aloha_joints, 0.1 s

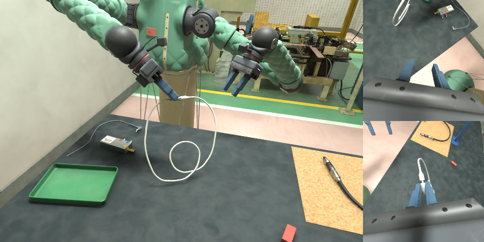R joints 108 0 -111 74 -29 42 -88, 791 379 233, -14 70 -70, 75 54 39, 12. L joints -7 61 30 128 -93 89 -13, 569 509 189, 45 -38 -81, -65 -76 0, 45. Torso joints 608. Camera 1392 645 534, -80 -32 -51, -38 92 2
[-0.118, 1.068, 0.529, 2.237, -1.627, 1.551, -0.227, 0.41, 1.890, 0.000, -1.946, 1.283, -0.503, 0.726, -1.533, 0.11, 0.608]

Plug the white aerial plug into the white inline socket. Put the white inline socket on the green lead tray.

[-0.118, 1.069, 0.528, 2.237, -1.623, 1.553, -0.227, 0.41, 1.896, 0.021, -1.945, 1.223, -0.482, 0.783, -1.510, 0.00, 0.608]
